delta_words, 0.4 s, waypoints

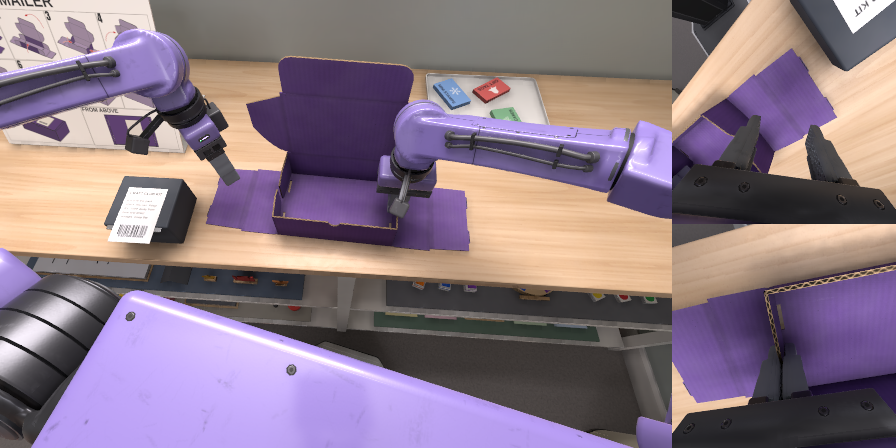R 120 563 330, -2 100 0, -99 -2 11, 7. L -212 494 372, 16 99 -7, -57 15 81, 56. Base. Head 17 63. Camera 1461, 0 89 45, 100 0 0

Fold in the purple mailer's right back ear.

R right 8 down 1 away 23 tipaway 1 tipleft 2 close 6 L left 48 down 2 away 22 tipnear 4 ccw 20 tipright 2 B500500500
